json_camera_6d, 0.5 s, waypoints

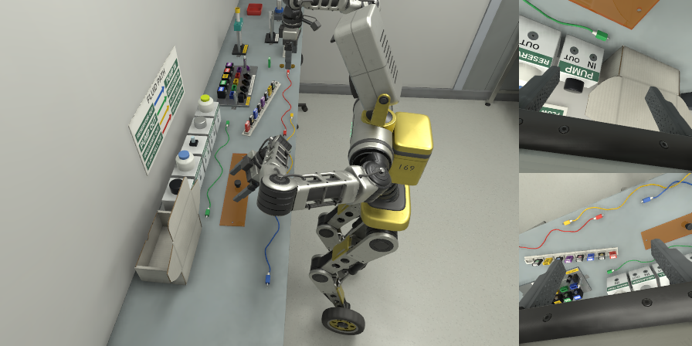R 116 -423 1297, 3 69 72, -24 71 -67, 110. L -81 40 1191, -68 57 45, 15 72 -68, 110. Base. Camera 1047, -3 -69 -72
{"right": {"position": [0.116, -0.423, 1.297], "rotation": [0.971, 0.155, -0.184, -0.239, 0.706, -0.666], "gripper": 0.110}, "left": {"position": [-0.081, 0.040, 1.191], "rotation": [0.716, 0.398, 0.574, 0.149, 0.717, -0.682], "gripper": 0.110}, "base": [0.000, 0.000, 0.000]}

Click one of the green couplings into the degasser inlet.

{"right": {"position": [0.116, -0.423, 1.297], "rotation": [0.971, 0.155, -0.184, -0.239, 0.706, -0.666], "gripper": 0.110}, "left": {"position": [-0.108, 0.066, 1.207], "rotation": [0.659, 0.445, 0.606, 0.149, 0.713, -0.686], "gripper": 0.064}, "base": [0.000, 0.000, 0.000]}
